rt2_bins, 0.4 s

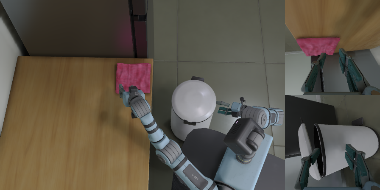R 231 -458 344, 90 3 -44, -44 -2 -90, 75. L 587 -44 995, 57 -49 -65, 76 62 20, 40. Camera 109 625 2555, 23 -39 -89, -89 -45 -4

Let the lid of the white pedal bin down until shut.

0 123 126 123 128 128 128 95 128 128 128 128 128 128 170
